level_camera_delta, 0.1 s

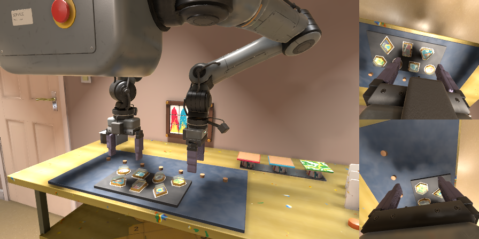R 61 274 638, 0 100 0, -33 0 -94, 94. L -177 248 640, 0 100 0, -94 0 33, 94. Base. Camera 387, 0 20 98, 100 -2 0

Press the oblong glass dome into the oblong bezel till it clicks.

done
